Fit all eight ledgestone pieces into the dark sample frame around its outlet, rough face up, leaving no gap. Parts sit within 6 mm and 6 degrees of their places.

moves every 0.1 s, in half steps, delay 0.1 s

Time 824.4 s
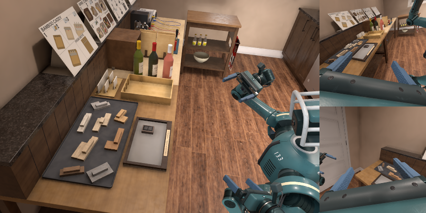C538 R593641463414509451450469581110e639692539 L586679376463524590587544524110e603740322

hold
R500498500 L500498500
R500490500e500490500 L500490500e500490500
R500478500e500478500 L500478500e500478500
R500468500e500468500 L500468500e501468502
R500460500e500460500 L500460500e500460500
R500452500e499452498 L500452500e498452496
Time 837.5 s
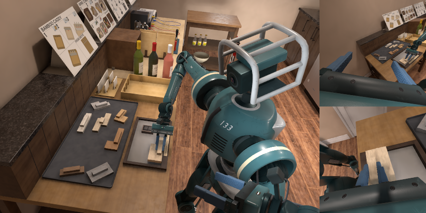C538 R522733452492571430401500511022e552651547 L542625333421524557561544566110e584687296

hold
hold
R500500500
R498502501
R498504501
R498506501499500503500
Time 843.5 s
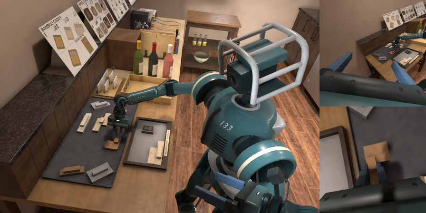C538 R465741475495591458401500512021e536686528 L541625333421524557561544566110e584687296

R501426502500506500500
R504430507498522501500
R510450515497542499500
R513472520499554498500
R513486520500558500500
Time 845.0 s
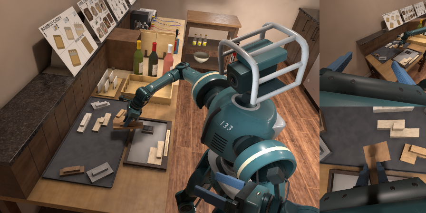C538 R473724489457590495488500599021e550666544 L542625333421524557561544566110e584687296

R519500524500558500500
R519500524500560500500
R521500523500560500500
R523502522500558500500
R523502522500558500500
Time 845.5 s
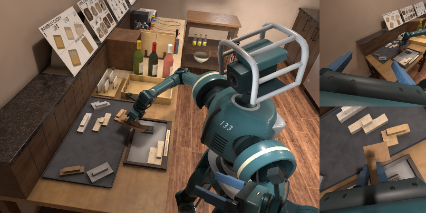C538 R479725496461590519542500591021e550673542 L542625333421524557561544566110e584687296

R522500520500558500500
R522500520502558499500e488530481
R523502522502558499500e478504489
R525502521500558500500e477484499
R525502521499560498500e476478501
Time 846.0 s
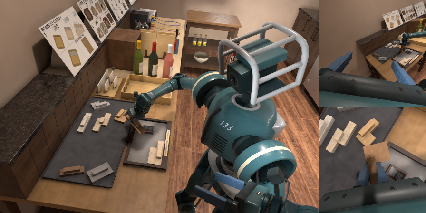C538 R485725502476590537583499556021e547680538 L542625333421524557561544566110e584687296

R524502519499560498500e476476501
R525502518500558500500e479474502
R524504517502554499500e485482501
R522508516502550499500e492498497
R517518511500540500500
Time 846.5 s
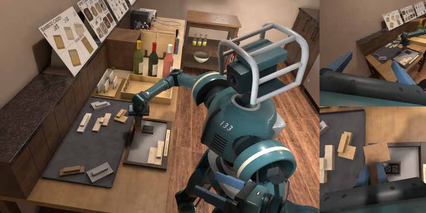C538 R491727507499589545600499505021e542674538 L542625333421524557561544566110e584687296

R512528505500526500500
R505528502500512500500
R503524501
R500512500500500500500
hold
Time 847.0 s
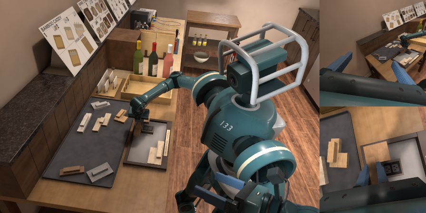C538 R494734508506589544599499488021e542678537 L542625333421524557561544566110e584687296

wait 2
R502500499
R502504499499500498500
R502506499
R500508500
R500510500
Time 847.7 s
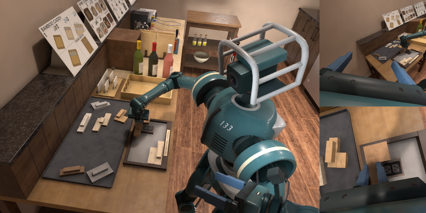C538 R494735508507590544599498488021e542678537 L542625333421524557561544566110e584687296

R500510500
R500508500
R500508500
R500510500
R500510500
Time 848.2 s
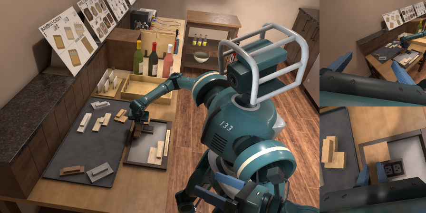C538 R494738508506590544599498488021e543679536 L542625333421524557561544566110e584687296

R500508500
hold
hold
hold
R500500500500500500510
R500500500500500500505
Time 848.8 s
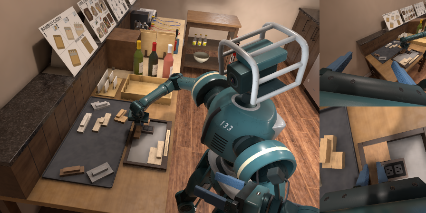C538 R493740508506590544599499488022e543680536 L542625333421524557561544566110e584687296

hold
hold
hold
hold
R500480500
R498460496500498500500
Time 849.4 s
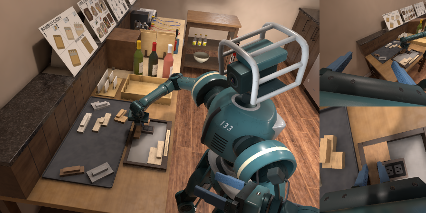C538 R493738508506590544599499489027e543679536 L542625333421524557561544566110e584687296

R489448488500492500500
R474446475503482501517e472492490
R453460452504466500500e450498474
R436480434506454499500e434500460
R427490425507450501500e429494454
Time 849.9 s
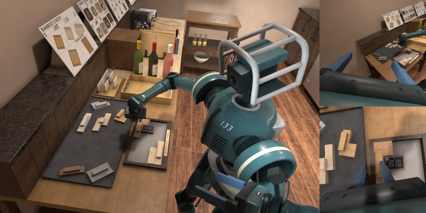C538 R484727498496588546599498512044e533678531 L542625333421524557561544566110e584687296

R427492425508450503500e434486455
R427494425506448503500e438482455
R427496425505448504500e447486455
R427498425505450504500
R428500422505450504500
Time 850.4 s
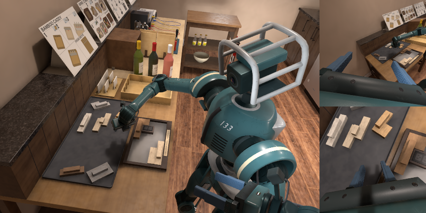C538 R466726480474586545585498552044e519675521 L542625333421524557561544566110e584687296

R430500422505448504500
R430500422504448507500
R429502420504450507500
R429504420504450507500
R428506418501448506500
